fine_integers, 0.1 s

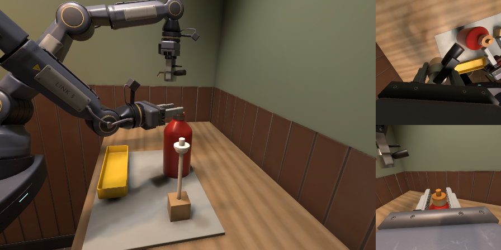R 571 227 243, 77 64 0, 64 -77 0, 38. L 543 404 326, 0 0 -100, -15 -99 0, 47. Base. Camera 597 -402 412, 3 94 -33, 100 -1 6
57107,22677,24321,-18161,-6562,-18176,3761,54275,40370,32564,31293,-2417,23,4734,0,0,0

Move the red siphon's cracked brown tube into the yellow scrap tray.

58200,23707,24134,-18219,-6511,-18217,861,54270,40369,32605,31290,-2417,23,3712,-10,-1,0
